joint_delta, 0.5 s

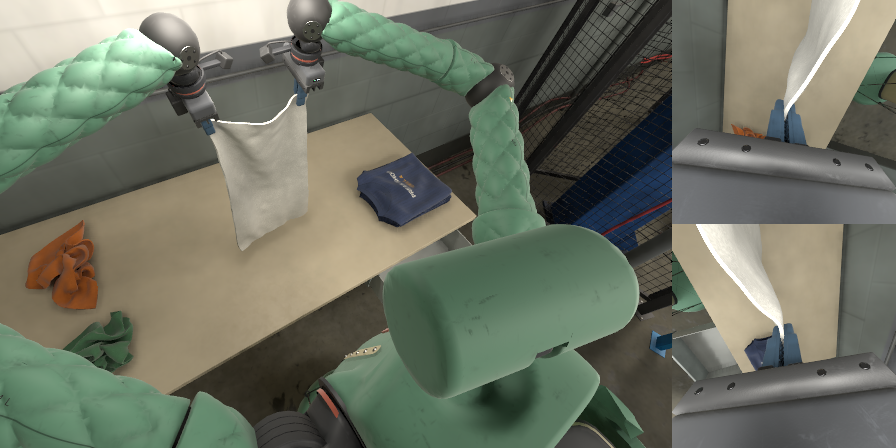R joints 104 43 -77 109 96 -103 -23, 726 -151 1357, 21 0 -98, 98 0 21, 3. L joints 117 40 -93 109 105 -85 -22, 724 86 1357, 21 -13 -97, -98 0 -21, 3. Torso joints 750. Base. Camera 113 201 1828, 43 -38 -82, -56 -83 9

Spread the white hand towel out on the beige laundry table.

R492473489420465512438498 L490467484419478496453497 T502
